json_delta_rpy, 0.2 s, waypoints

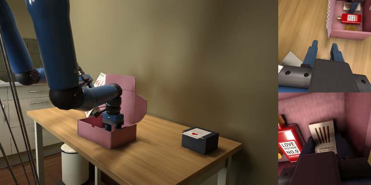R 444 -76 17, 0 0 -100, 0 -100 0, 51. L 546 210 179, 14 -71 -69, -98 0 -21, 34. Base. Camera -188 -764 390, 75 64 -16, 65 -76 3

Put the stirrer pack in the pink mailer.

{"right": {"position": {"x": -0.1, "y": 0.4, "z": -0.5}, "rotation": {"roll": 0.0, "pitch": -0.1, "yaw": 0.0}, "grip": 0.68}, "left": {"position": {"x": 0.3, "y": 0.0, "z": -0.3}}, "base": {"forward": 0.1, "left": 0.0, "turn_left": 0.0}}
